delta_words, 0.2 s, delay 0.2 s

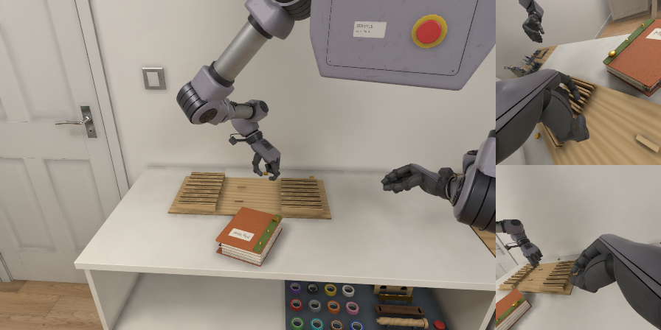R 393 496 818, -81 52 25, 17 -20 97, 4, tips 15 37 125, 21 57 125, 5 57 125, -12 57 122, -30 58 110. L 57 588 1029, 1 100 0, -82 0 58, 18, tips 16 -23 109, 23 -69 110, 5 -43 74, -11 -40 66, -27 -37 59. Base. Camera 690, -1 46 89, 100 2 0

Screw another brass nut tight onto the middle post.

R near 2 tipaway 0t500500500i500500500m500499500r500500500l500500500 L down 1 near 2 tipaway 0 close 1t500500500i500500500m500500500r500500500l500499500 B526520500
